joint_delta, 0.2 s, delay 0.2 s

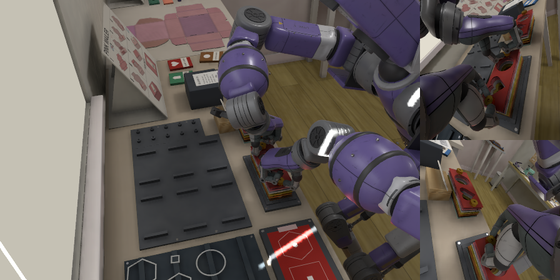R joints 145 16 -106 98 128 -109 -144, 412 -66 48, -1 -1 -100, -74 -67 2, 8, tips 18 30 106, 18 63 108, 6 43 74, -10 41 66. L joints 148 56 -105 140 73 -53 44, 418 68 49, 2 -1 -100, -68 74 -2, 8, tips 17 -30 107, 18 -63 108, 7 -43 74, -10 -40 66. Torso joints 247. Base. Camera 666 669 717, -12 -77 -63, -98 21 -7

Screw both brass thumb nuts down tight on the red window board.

R494512499485524517555492t502516492i503484491m500500497r500500497 L491509500469575539355492t501487494i502513494m500500497r500500497 B500500500
